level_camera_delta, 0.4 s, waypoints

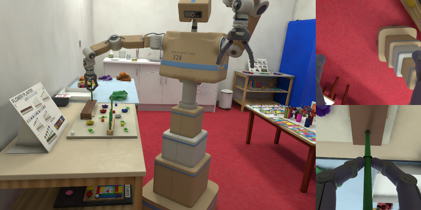R -494 411 1805, -5 94 35, -99 0 -14, 6, tips 0 -12 146, 0 10 146. L 343 87 1051, 0 100 0, -85 0 53, 126, tips 0 75 146, 0 -74 147. Base. Camera 562, 1 27 96, 100 -5 0

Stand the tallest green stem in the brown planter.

R502529500500500500494t500505498i500492497 L501500499500500500500 B500500500
